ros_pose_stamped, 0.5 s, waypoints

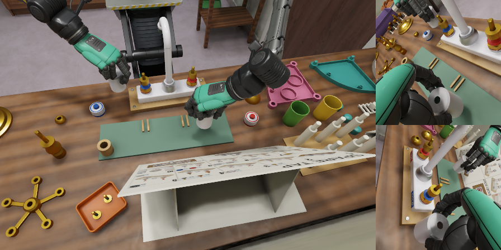R 395 -130 871, 0 0 -100, 50 87 0, 38, tips 15 20 124, 24 72 125, 6 73 125, -10 40 59, -21 40 53. L 569 103 859, 1 1 -100, 39 92 1, 38, tips 15 -19 124, 24 -73 125, 6 -72 125, -10 -40 60, -21 -40 54. Base. Camera 887 -40 1335, -52 15 -84, 22 98 5
right_pose: {position: {x: 0.3946, y: -0.1302, z: 0.8709}, orientation: {x: 0.257, y: 0.966, z: -0.002, w: 0.000}}
right_gripper: {position: 0.0376}
right_thumb: {thumb_x: 0.0151, thumb_y: 0.0200, thumb_z: 0.1243}
right_index: {index_x: 0.0239, index_y: 0.0724, index_z: 0.1251}
right_middle: {middle_x: 0.0058, middle_y: 0.0728, middle_z: 0.1250}
right_ring: {ring_x: -0.0096, ring_y: 0.0402, ring_z: 0.0586}
right_little: {little_x: -0.0212, little_y: 0.0400, little_z: 0.0534}
left_pose: {position: {x: 0.5690, y: 0.1034, z: 0.8595}, orientation: {x: 0.197, y: 0.980, z: 0.004, w: 0.006}}
left_gripper: {position: 0.0379}
left_thumb: {thumb_x: 0.0153, thumb_y: -0.0195, thumb_z: 0.1244}
left_index: {index_x: 0.0237, index_y: -0.0726, index_z: 0.1253}
left_middle: {middle_x: 0.0063, middle_y: -0.0720, middle_z: 0.1250}
left_ring: {ring_x: -0.0096, ring_y: -0.0401, ring_z: 0.0599}
left_little: {little_x: -0.0211, little_y: -0.0396, little_z: 0.0542}
base: {forward: 0.0000, left: 0.0000, turn_left: 0.000}

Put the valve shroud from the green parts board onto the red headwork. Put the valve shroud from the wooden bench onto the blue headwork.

right_pose: {position: {x: 0.4013, y: -0.0925, z: 0.9240}, orientation: {x: 0.262, y: 0.965, z: -0.002, w: 0.000}}
right_gripper: {position: 0.0229}
right_thumb: {thumb_x: 0.0159, thumb_y: 0.0380, thumb_z: 0.1202}
right_index: {index_x: 0.0228, index_y: 0.0635, index_z: 0.1232}
right_middle: {middle_x: 0.0058, middle_y: 0.0638, middle_z: 0.1220}
right_ring: {ring_x: -0.0105, ring_y: 0.0414, ring_z: 0.0561}
right_little: {little_x: -0.0214, little_y: 0.0417, little_z: 0.0512}
left_pose: {position: {x: 0.4756, y: 0.1040, z: 0.9237}, orientation: {x: -0.096, y: 0.995, z: -0.003, w: 0.000}}
left_gripper: {position: 0.0234}
left_thumb: {thumb_x: 0.0161, thumb_y: -0.0342, thumb_z: 0.1214}
left_index: {index_x: 0.0231, index_y: -0.0637, index_z: 0.1236}
left_middle: {middle_x: 0.0064, middle_y: -0.0663, middle_z: 0.1232}
left_ring: {ring_x: -0.0106, ring_y: -0.0418, ring_z: 0.0565}
left_little: {little_x: -0.0214, little_y: -0.0415, little_z: 0.0512}
base: {forward: 0.0000, left: -0.0002, turn_left: 0.001}
